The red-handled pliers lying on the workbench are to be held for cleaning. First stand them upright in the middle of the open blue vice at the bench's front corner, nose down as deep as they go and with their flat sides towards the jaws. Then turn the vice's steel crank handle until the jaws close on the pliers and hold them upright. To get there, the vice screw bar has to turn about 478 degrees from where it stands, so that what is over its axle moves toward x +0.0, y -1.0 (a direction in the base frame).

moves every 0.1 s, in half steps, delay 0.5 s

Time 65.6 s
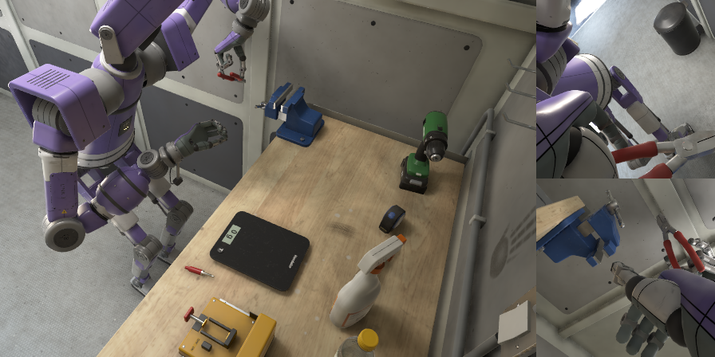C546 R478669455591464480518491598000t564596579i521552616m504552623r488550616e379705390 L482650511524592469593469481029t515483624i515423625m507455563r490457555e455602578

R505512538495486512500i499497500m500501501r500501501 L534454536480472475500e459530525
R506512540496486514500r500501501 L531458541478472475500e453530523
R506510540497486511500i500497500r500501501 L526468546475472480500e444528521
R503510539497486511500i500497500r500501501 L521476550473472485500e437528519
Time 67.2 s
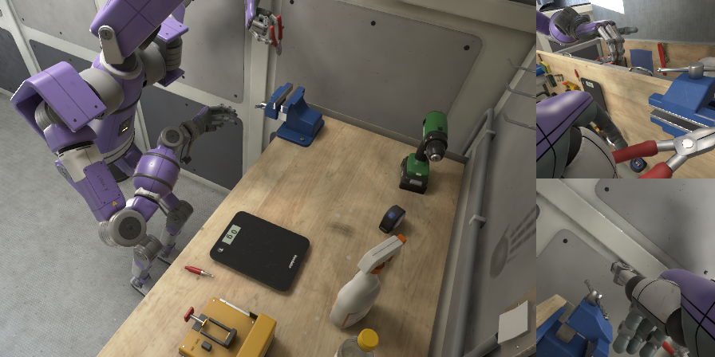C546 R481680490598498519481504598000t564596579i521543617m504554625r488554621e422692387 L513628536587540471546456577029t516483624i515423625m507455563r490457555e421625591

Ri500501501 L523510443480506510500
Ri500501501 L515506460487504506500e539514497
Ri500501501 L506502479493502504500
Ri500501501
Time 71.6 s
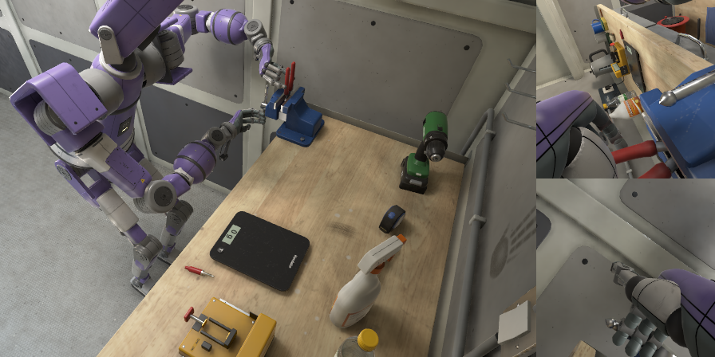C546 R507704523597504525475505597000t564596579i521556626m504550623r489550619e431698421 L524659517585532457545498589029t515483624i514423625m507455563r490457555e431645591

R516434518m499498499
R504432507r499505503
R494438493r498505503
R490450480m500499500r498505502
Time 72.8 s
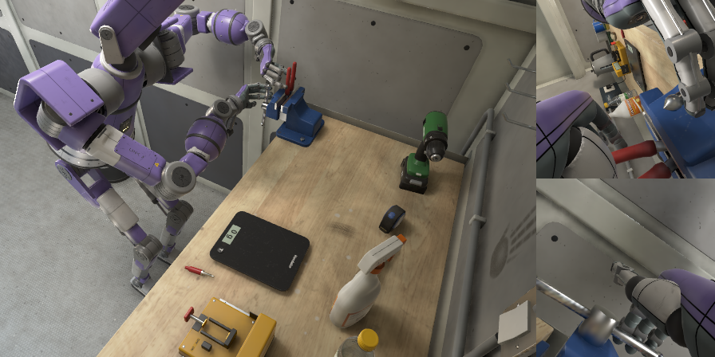C546 R509681524597504524476506597000t564596579i522560627m504556626r486560623e446684419 L525659517584532457545499589029t515483624i514423625m507455563r490457555e431645591

R491568471
R500576485
R509578503i501498500
R515568521
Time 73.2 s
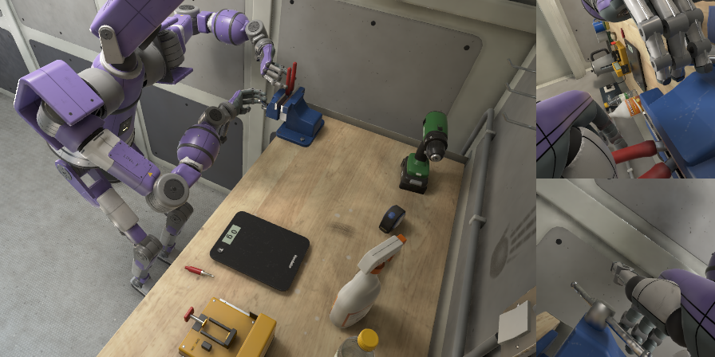C546 R504684513597503525475505597000t564596579i520569628m504553625r487561623e441687409 L525659517585532457545499589029t515483624i514423625m507455563r490457555e431645591

R519554536
R522542546 Lt505473494
R524524553
R527510555i501504501m500502500
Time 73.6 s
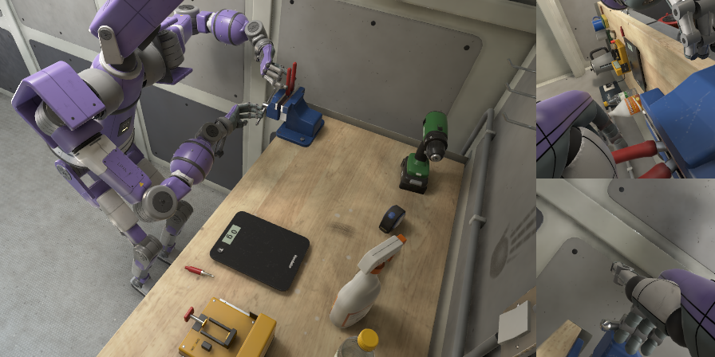C546 R504696511597504524475505597000t564596579i520557626m504554626r487561623e433694409 L525659517585532458545499589029t515483624i515423625m507455563r490457555e431645591

R529494554i500497499m500504501r500505502
R531480549i500497499r499507503 L502504501
R531466541
R527452536m500499500
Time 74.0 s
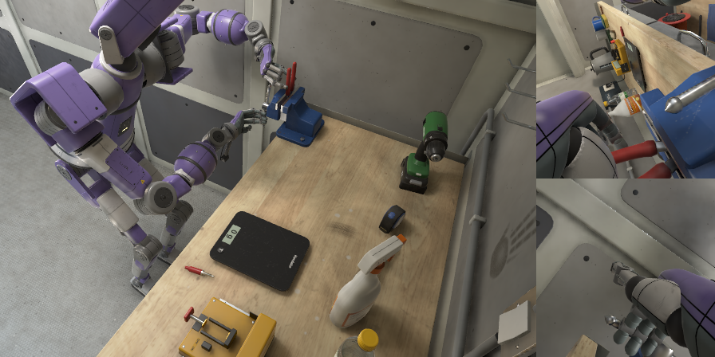C546 R508703519597504524475505597000t564596579i520559627m504552625r487557621e432697419 L525659517585532458545499590029t515483624i515423625m507455563r490457555e431645591

R520442525m500499500r498512506
R508438514
R500444500r499500500
R494450487r500498499
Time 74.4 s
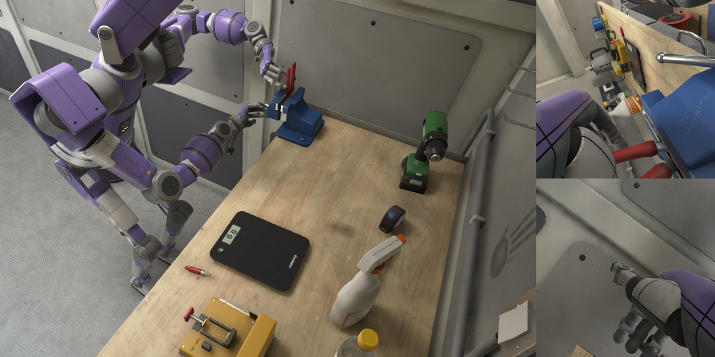C546 R512701528597504524475506597000t564596579i521558626m504555625r489547616e436695428 L525659517585532458545499589029t515483624i515423625m507455563r490457555e431645591

R488454474
R485460465
R480472456
R479484450
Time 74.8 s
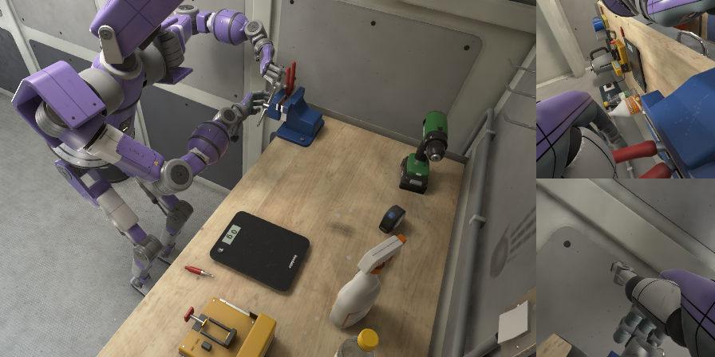C546 R514689531597504524475506597000t564596579i521558626m504554625r487560623e444687429 L525659517585532458545499589029t515483624i515423625m507455563r490457555e431645591

R478498446i500499500m500499499
R477512444i500495499m500497498r500499500e481510443
R479526450i500493499m500496498r500501501
R483536457m500496498
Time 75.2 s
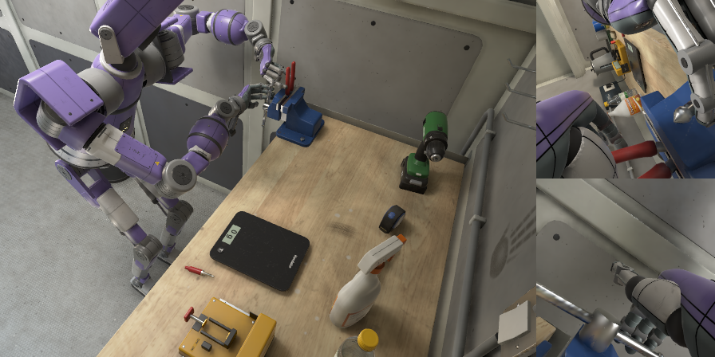C546 R511681525597505524475506597000t564596579i521558627m504555626r487560623e446683420 L525659517585532458545499589029t515483624i515423625m507455563r490457555e431645591

R488542466m500499500
R494544475m500501501
R499542484m500502501
R501536489i501496499
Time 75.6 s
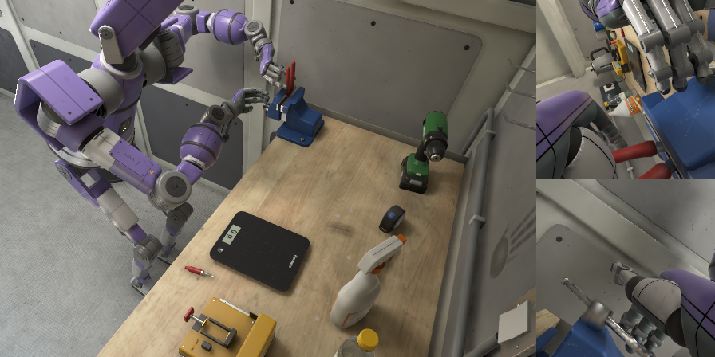C546 R506681515597504525475505597000t564596579i521570629m504554625r487558622e443685410 L525659517585532458545499589029t516483624i514423625m507455563r490457555e431646591

hold
R501522496i501501500
hold
hold
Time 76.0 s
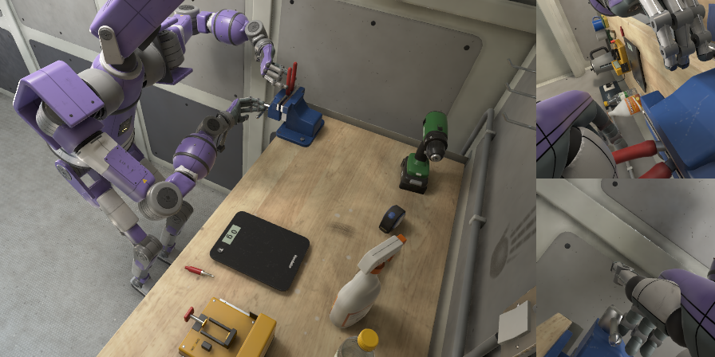C546 R504688510597503525475505597000t564596579i520563628m504553625r487558623e438689406 L525659517585532458545499589029t515483624i514423625m507455563r490457555e431645591

R502512499i501500500 Lt502481496i502518497
R502502501 Lt501494500i501505500
R504494505 Lt500501500i500499500
R505486509i501500500 L498502501i500499500
R504480513 Lt501501500i500498500
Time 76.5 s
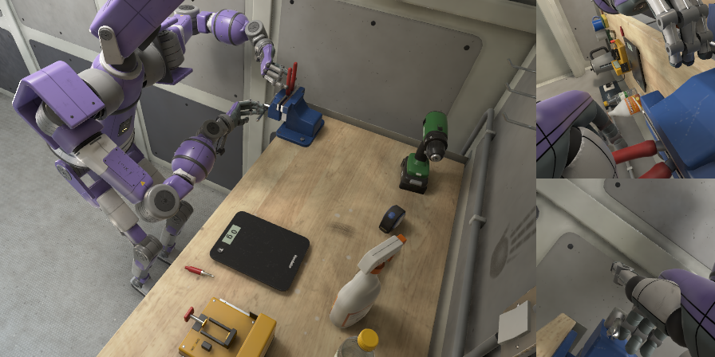C546 R504688510597503525475504597000t564596579i519563628m504554625r487558623e437690406 L525659517585532458545499589029t515483624i514423625m507455563r490457555e431645591

R498480515 Lt501502500i500498500
R482490518 Lt501507500i501494500m500501502r500501502
R468496518 L498500501t500512500i500489500m500501506r500502506
R456500513 L494498502t500514500i501486500m500500507r500502508
